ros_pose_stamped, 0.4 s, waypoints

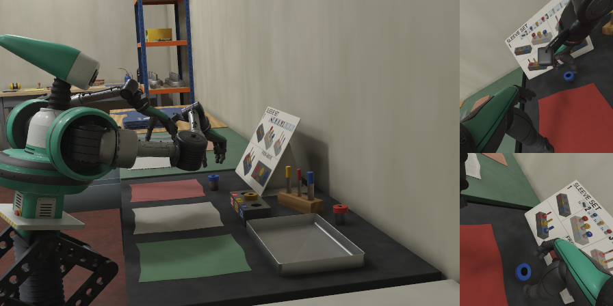R 637 55 108, -1 0 -100, 96 27 -1, 62, tips 15 8 125, 23 85 125, 6 86 125, -10 40 66, -21 39 59. L 517 206 186, -1 0 -100, -99 10 1, 96, tips 15 12 123, 21 -106 124, 4 -106 125, -13 -107 122, -28 -104 102. Base. Camera -471 -1638 526, 56 80 -19, 81 -58 -5
right_pose: {position: {x: 0.6372, y: 0.0547, z: 0.1076}, orientation: {x: -0.603, y: -0.798, z: 0.004, w: 0.001}}
right_gripper: {position: 0.0624}
right_thumb: {thumb_x: 0.0150, thumb_y: 0.0081, thumb_z: 0.1245}
right_index: {index_x: 0.0235, index_y: 0.0854, index_z: 0.1255}
right_middle: {middle_x: 0.0061, middle_y: 0.0857, middle_z: 0.1254}
right_ring: {ring_x: -0.0098, ring_y: 0.0404, ring_z: 0.0661}
right_little: {little_x: -0.0209, little_y: 0.0387, little_z: 0.0593}
left_pose: {position: {x: 0.5172, y: 0.2060, z: 0.1859}, orientation: {x: 0.670, y: -0.742, z: -0.003, w: 0.002}}
left_gripper: {position: 0.0960}
left_thumb: {thumb_x: 0.0151, thumb_y: 0.0120, thumb_z: 0.1231}
left_index: {index_x: 0.0211, index_y: -0.1057, index_z: 0.1242}
left_middle: {middle_x: 0.0040, middle_y: -0.1062, middle_z: 0.1253}
left_ring: {ring_x: -0.0125, ring_y: -0.1069, ring_z: 0.1216}
left_little: {little_x: -0.0281, little_y: -0.1044, little_z: 0.1022}
base: {forward: 0.0000, left: 0.0000, turn_left: 0.000}

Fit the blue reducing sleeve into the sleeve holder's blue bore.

right_pose: {position: {x: 0.6403, y: 0.0562, z: 0.0768}, orientation: {x: -0.603, y: -0.798, z: 0.003, w: 0.001}}
right_gripper: {position: 0.0564}
right_thumb: {thumb_x: 0.0151, thumb_y: 0.0131, thumb_z: 0.1245}
right_index: {index_x: 0.0235, index_y: 0.0819, index_z: 0.1255}
right_middle: {middle_x: 0.0061, middle_y: 0.0818, middle_z: 0.1254}
right_ring: {ring_x: -0.0101, ring_y: 0.0404, ring_z: 0.0666}
right_little: {little_x: -0.0213, little_y: 0.0388, little_z: 0.0586}
left_pose: {position: {x: 0.5173, y: 0.2060, z: 0.1857}, orientation: {x: 0.670, y: -0.742, z: -0.003, w: 0.002}}
